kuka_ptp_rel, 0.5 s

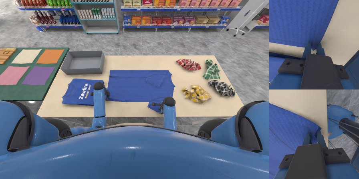R joints 4 -21 122 0 -101 86, 301 -232 14, 0 0 -100, -100 0 0, 24. L joints 8 -2 105 0 -102 -98, 421 263 15, 1 1 -100, -100 0 -1, 22. Torso joints 704. Base. Head 0 62. Camera 93 0 811, 47 0 -88, 0 -100 0

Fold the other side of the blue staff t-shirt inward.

R: PTP_REL {A1 0.03, A2 0.70, A3 -0.50, A4 0.10, A5 -0.26, A6 -0.39}
R: GRIP(17.5)
L: PTP_REL {A1 -0.15, A2 0.62, A3 -0.67, A4 -0.04, A5 -0.02, A6 0.15}
L: GRIP(15.9)
